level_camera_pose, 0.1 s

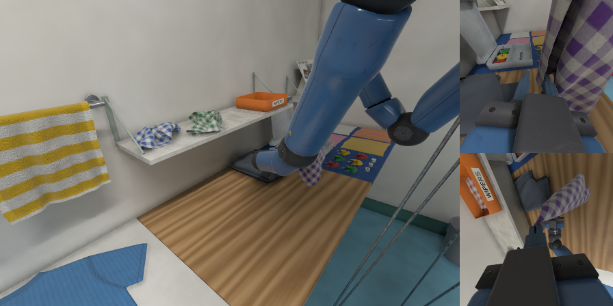R 306 166 861, -28 83 48, 53 55 -64, 2. L 261 436 923, 73 21 65, 61 23 -76, 28. Base. Camera 1408, -3 41 91, 100 6 0
R576542465472583548553555436002 L565609481573521565561523424028 B500500500

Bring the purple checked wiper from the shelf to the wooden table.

R576541465472583548553555436006 L567609482573521565561523424028
